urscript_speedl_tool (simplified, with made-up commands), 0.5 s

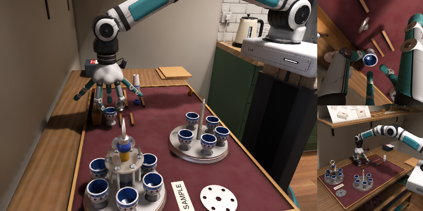R -156 345 684, 0 100 0, 22 0 -97, 53, tips 0 -34 146, 112 -36 130, 20 28 146, -21 28 147, -113 -37 129. Base. Camera 431, 2 45 89, 100 -4 0

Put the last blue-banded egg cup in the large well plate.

speedl(in_tool([0.000, 0.000, 0.030, 0.00, 0.00, 0.00]), a=5)
rq_move(170)
set_thumb([0.000, 0.000, 0.000])
set_index([0.000, 0.000, 0.000])
set_middle([0.000, 0.000, 0.000])
set_ring([0.000, 0.000, 0.000])
set_little([0.000, 0.000, 0.000])
set_base([0.000, 0.000, 0.000])
